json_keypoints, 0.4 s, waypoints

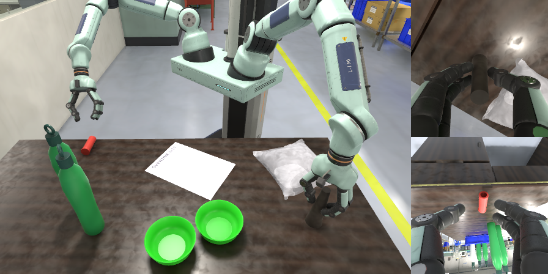R 704 -220 103, 35 48 -80, -70 71 12, 58, tips 0 -41 177, 15 39 178, -15 39 178. L 424 740 93, 0 0 -100, 0 -100 0, 27, tips 0 28 176, 15 -21 178, -15 -22 178. Camera 1015 851 715, -56 -57 -60, -71 71 -1
{"right": {"points": [662.2, -277.7, 199.4, 731.2, -247.0, 98.2, 676.8, -192.0, 107.9], "thumb": [0.0, -41.1, 176.5], "index": [15.2, 39.2, 177.8], "middle": [-15.2, 39.4, 177.9]}, "left": {"points": [424.2, 740.4, 212.8, 424.2, 716.8, 92.8, 424.2, 763.9, 92.8], "thumb": [0.0, 27.8, 176.5], "index": [15.2, -21.0, 178.0], "middle": [-15.2, -22.5, 177.8]}}

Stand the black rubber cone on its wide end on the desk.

{"right": {"points": [662.3, -277.6, 199.4, 731.2, -246.8, 98.2, 676.9, -191.9, 107.9], "thumb": [0.0, -41.3, 176.4], "index": [15.2, 38.9, 177.8], "middle": [-15.2, 39.7, 177.9]}, "left": {"points": [424.0, 741.2, 249.5, 424.1, 725.8, 129.5, 424.0, 756.6, 129.5], "thumb": [0.0, 20.6, 174.4], "index": [15.2, -15.4, 175.9], "middle": [-15.2, -16.8, 176.4]}}
